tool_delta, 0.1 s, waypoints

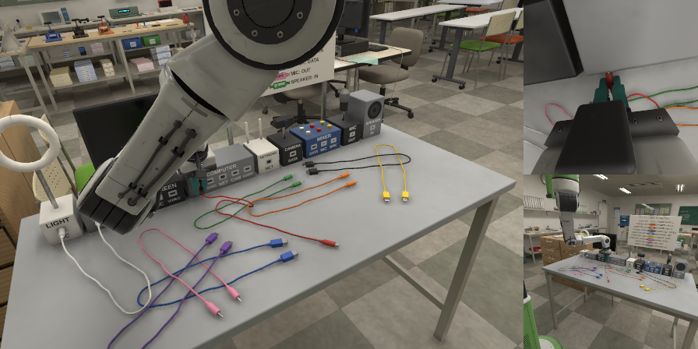R -215 523 785, -10 98 18, 88 1 48, 12. Base. Camera 1371, -4 53 85, 100 7 0

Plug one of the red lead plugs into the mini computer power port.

R506500502500501501488 B500500500
